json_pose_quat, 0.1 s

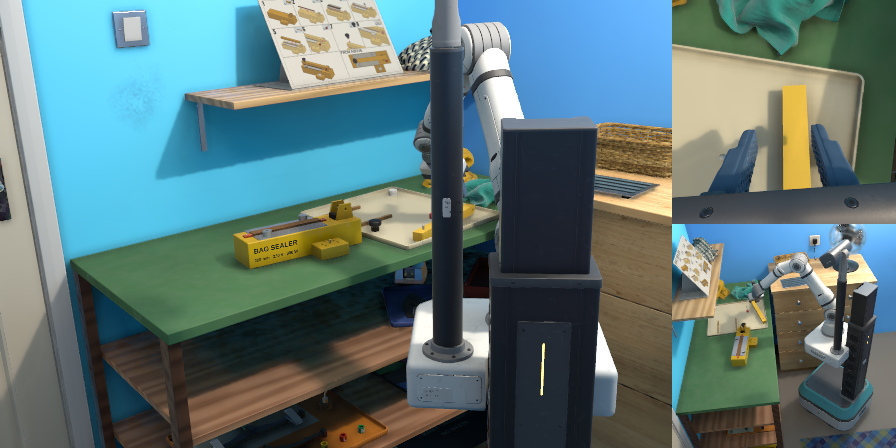R 669 156 87, 59 -24 -77, -40 -92 -2, 45. Base. Camera -1305 112 624, 94 17 -30, 17 -98 -5
{"arm": {"position": [0.669, 0.156, 0.087], "rotation": [0.061, 0.921, -0.195, 0.331], "gripper": 0.045}, "base": [0.000, 0.000, 0.000]}

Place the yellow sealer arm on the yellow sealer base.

{"arm": {"position": [0.670, 0.151, 0.078], "rotation": [0.071, 0.918, -0.213, 0.327]}}
